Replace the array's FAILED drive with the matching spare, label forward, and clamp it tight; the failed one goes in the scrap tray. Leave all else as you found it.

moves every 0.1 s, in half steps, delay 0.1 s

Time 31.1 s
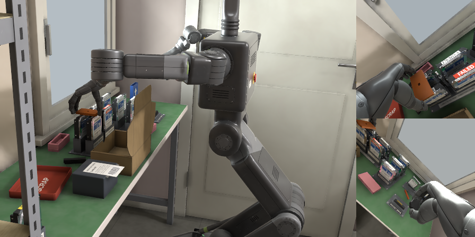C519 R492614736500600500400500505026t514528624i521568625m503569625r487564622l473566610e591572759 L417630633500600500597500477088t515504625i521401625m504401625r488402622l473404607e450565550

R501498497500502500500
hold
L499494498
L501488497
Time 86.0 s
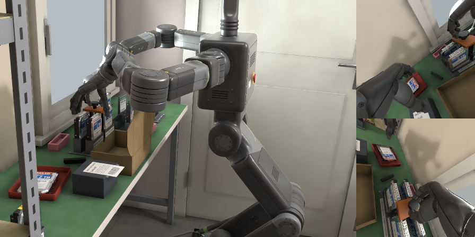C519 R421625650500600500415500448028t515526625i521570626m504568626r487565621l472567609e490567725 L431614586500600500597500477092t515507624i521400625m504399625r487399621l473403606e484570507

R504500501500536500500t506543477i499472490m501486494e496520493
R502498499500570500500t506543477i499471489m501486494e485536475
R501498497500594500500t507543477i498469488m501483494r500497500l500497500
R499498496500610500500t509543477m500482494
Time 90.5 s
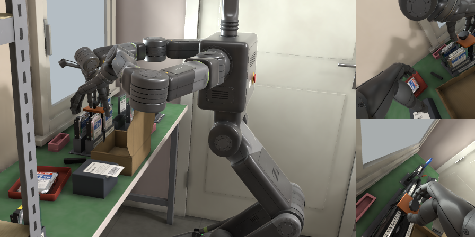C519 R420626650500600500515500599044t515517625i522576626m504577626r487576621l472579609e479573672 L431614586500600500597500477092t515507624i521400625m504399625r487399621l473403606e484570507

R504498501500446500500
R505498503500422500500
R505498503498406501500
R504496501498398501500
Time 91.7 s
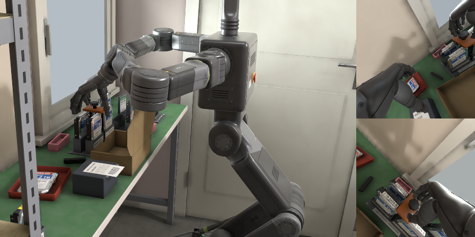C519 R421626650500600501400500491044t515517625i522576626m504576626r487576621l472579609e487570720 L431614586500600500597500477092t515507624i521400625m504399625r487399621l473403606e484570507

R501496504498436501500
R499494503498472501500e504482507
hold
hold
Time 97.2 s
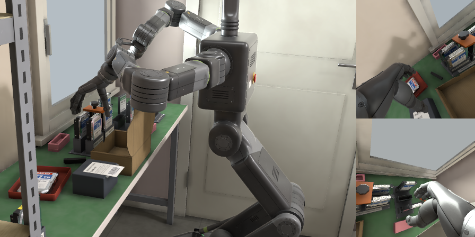C519 R451606677499600500440500580060t515509624i521584626m504584625r487585622l472587609e496541726 L431614586500600500597500477092t515507624i521400625m504399625r487399621l473403606e484570507

R527490525
hold
hold
hold
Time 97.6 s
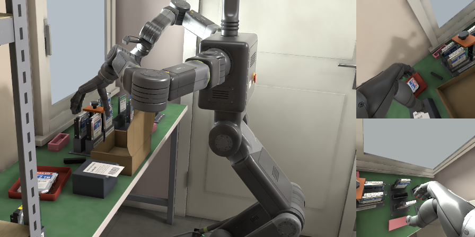C519 R456604681500600500440500580060t515509624i521584626m504584625r487585622l472587609e501540732 L431614586500600500597500477092t515507624i521400625m504399625r487399621l473403606e484570507

hold
R503498503
hold
hold
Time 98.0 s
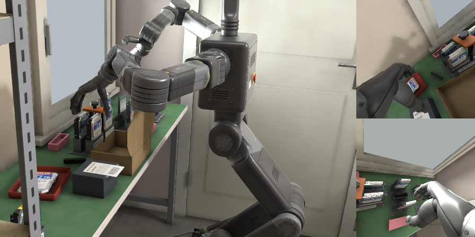C519 R456604681500600500440500580060t515509624i521584626m504584625r487585622l472587609e501540732 L431614586500600500597500477092t515507624i521400625m504399625r487399621l473403606e484570507

hold
hold
hold
hold
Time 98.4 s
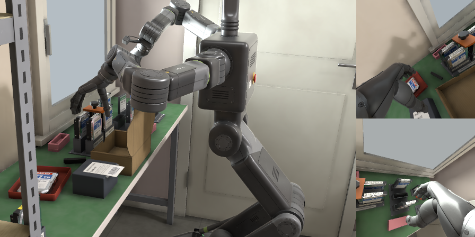C519 R456604681500600500440500580060t515509624i521584626m504584625r487585622l472587609e501540732 L431614586500600500597500477092t515507624i521400625m504399625r487399621l473403606e484570507

hold
hold
hold
hold
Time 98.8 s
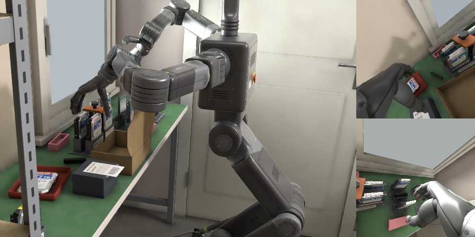C519 R456604681500600500440500580060t515509624i521584626m504584625r487585622l472587609e501540732 L431614586500600500597500477092t515507624i521400625m504399625r487399621l473403606e484570507

done
